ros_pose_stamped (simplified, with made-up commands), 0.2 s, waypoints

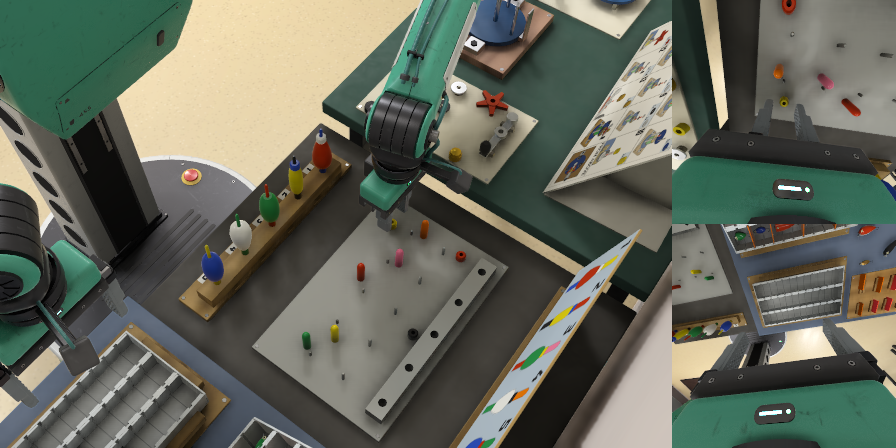R 452 -343 1063, 0 0 -100, 0 -100 0, 110. L 523 125 794, 0 0 -100, 0 -100 0, 32. Base. Camera 858 -423 1797, -33 41 -85, 79 61 -2
right_pose: {position: {x: 0.4516, y: -0.3435, z: 1.0633}, orientation: {x: -1.000, y: 0.000, z: 0.001, w: 0.000}}
right_gripper: {position: 0.1100}
left_pose: {position: {x: 0.5235, y: 0.1253, z: 0.7940}, orientation: {x: -1.000, y: 0.001, z: 0.001, w: 0.002}}
left_gripper: {position: 0.0321}
base: {forward: 0.0000, left: 0.0000, turn_left: 0.000}

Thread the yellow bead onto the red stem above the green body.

right_pose: {position: {x: 0.4518, y: -0.3433, z: 1.0631}, orientation: {x: -1.000, y: 0.000, z: 0.001, w: 0.000}}
left_pose: {position: {x: 0.5235, y: 0.1253, z: 0.7893}, orientation: {x: -1.000, y: 0.000, z: 0.001, w: 0.002}}
base: {forward: -0.0001, left: 0.0000, turn_left: 0.000}
